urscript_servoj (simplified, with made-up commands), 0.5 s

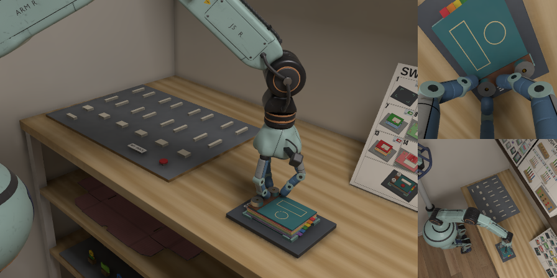R joints 41 47 80 7 47 -164, 431 -393 54, 0 -1 -100, -49 87 -1, 28, tips 0 -22 146, 19 11 146, -19 11 146. Torso joints 272. Base. Camera -264 -878 580, 64 62 -44, 70 -71 2
servoj([0.7115, 0.8203, 1.3891, 0.1188, 0.8235, -2.8706])
rq_move(204)
set_thumb([0.000, -0.022, 0.146])
set_index([0.019, 0.011, 0.146])
set_middle([-0.019, 0.011, 0.146])
set_torso([0.272])
set_base([0.000, 0.000, 0.0000])

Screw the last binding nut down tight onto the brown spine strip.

servoj([0.7116, 0.8205, 1.3887, 0.1189, 0.8235, -2.8680])
rq_move(245)
set_thumb([0.000, -0.011, 0.143])
set_index([0.006, 0.004, 0.142])
set_middle([-0.005, 0.003, 0.141])
